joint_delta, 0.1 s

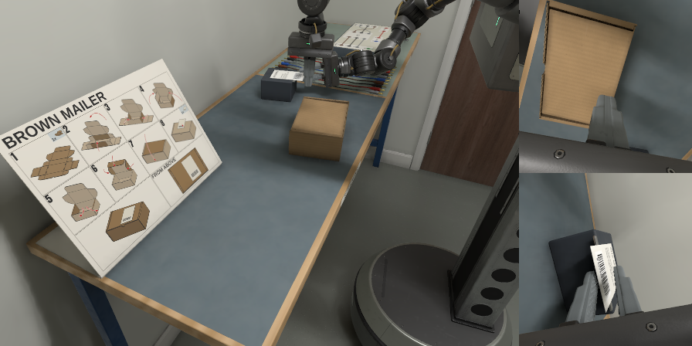R joints 49 46 -103 103 47 -27 -33, 603 -213 82, 92 35 -17, 17 2 99, 22. L joints 109 6 -116 94 -65 17 92, 526 68 178, 0 0 -100, 100 9 0, 0. Torso joints 812. Base. Camera 339 984 566, 27 -75 -60, -94 -33 -1

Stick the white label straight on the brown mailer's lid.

R500500500500500500500478 L500500500499500500499500 B500500500
